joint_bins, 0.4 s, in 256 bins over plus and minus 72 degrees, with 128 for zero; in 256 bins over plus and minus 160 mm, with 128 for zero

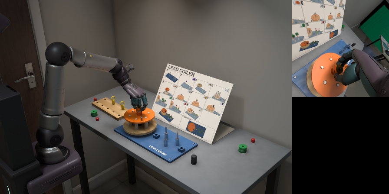R joints 4 15 13 101 -45 66 101, 511 -59 936, 0 0 -100, 28 -96 0, 25, tips 15 25 124, 24 65 126, 6 66 125, -10 40 66, -21 39 59. Torso joints 544. Base. Camera -463 -1225 1733, 59 68 -44, 74 -68 -5

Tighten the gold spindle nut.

128 128 128 128 128 129 129 18 130 152 120 126 115 124 127 119 124 128 128 125 128 128 126 128 128 128 128
